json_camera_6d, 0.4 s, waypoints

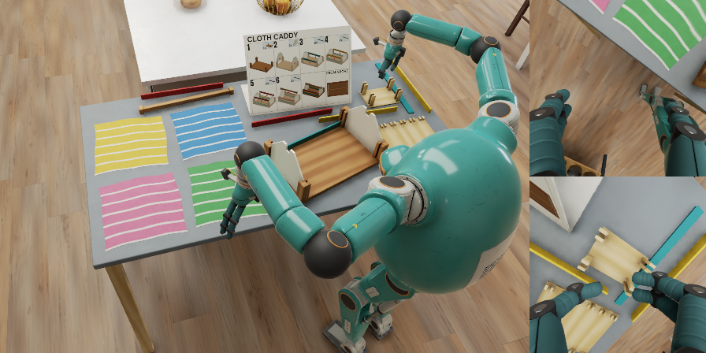R 476 -405 1796, -1 61 80, 58 -64 50, 36, tips 0 -28 130, 12 26 131, -12 26 130. L -51 103 1228, -8 64 77, 66 -55 52, 126, tips 0 75 145, 12 -74 147, -12 -74 147. Base. Camera 2090, 5 -64 -77
{"right": {"position": [0.476, -0.405, 1.796], "rotation": [-0.813, -0.469, 0.346, 0.582, -0.643, 0.498], "gripper": 0.036, "thumb": [0.000, -0.028, 0.130], "index": [0.012, 0.026, 0.131], "middle": [-0.012, 0.026, 0.130]}, "left": {"position": [-0.051, 0.103, 1.228], "rotation": [-0.751, -0.544, 0.374, 0.656, -0.548, 0.520], "gripper": 0.126, "thumb": [0.000, 0.075, 0.145], "index": [0.012, -0.074, 0.147], "middle": [-0.012, -0.074, 0.147]}, "base": [0.000, 0.000, 0.000]}

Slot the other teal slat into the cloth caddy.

{"right": {"position": [0.522, -0.447, 1.855], "rotation": [-0.467, -0.683, 0.561, 0.884, -0.351, 0.308], "gripper": 0.034, "thumb": [0.000, -0.026, 0.129], "index": [0.012, 0.025, 0.131], "middle": [-0.012, 0.025, 0.130]}, "left": {"position": [-0.051, 0.103, 1.228], "rotation": [-0.751, -0.544, 0.374, 0.656, -0.548, 0.520], "gripper": 0.126, "thumb": [0.000, 0.075, 0.145], "index": [0.012, -0.074, 0.147], "middle": [-0.012, -0.074, 0.147]}, "base": [0.000, 0.000, 0.000]}
